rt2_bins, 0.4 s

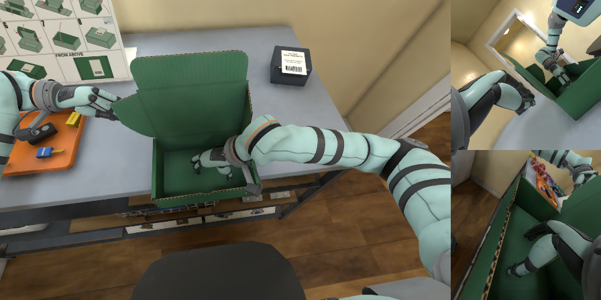R 362 -18 834, 1 1 -100, 37 93 1, 68, tips 12 -2 104, 17 78 106, 3 80 105. L 474 172 953, -5 -67 -74, 5 74 -67, 0, tips 13 -33 105, 18 -42 106, 3 -42 105. Base. Head -8 50. Camera 157 -10 1304, 50 -9 -86, -14 -99 2

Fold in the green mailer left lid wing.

0 128 128 128 128 128 128 40 128 128 128 128 128 128 128 128 128 116 116 130 127 128 136 255 131 108 117 126 143 120 129 136 124 128 128 128 128 128
